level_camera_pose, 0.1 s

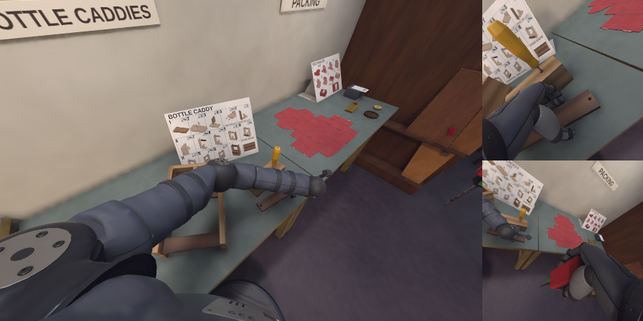R 480 213 194, 0 100 0, -15 0 99, 32, tips -6 22 121, 22 66 124, 5 72 125, -12 76 122, -27 68 109. L 207 633 404, 6 100 6, 52 2 -85, 59, tips 15 -10 124, 21 -84 125, 4 -84 125, -12 -85 122, -27 -84 111. Base. Head 20 47. Camera 650, 0 73 68, 100 0 0
R620553298500600500485500599032t500500500i500500500m500500500r500500500l500500500 L552658351506600506552502415059t500500500i500500500m500500500r500500500l500500500 B500500500 E500500

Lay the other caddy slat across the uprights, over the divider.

R620553298500600500485500599017t514532492i498484495m500488495r500495499 L552658351506600506552502415053t500495500i500505500m500504500r500504500l500497498
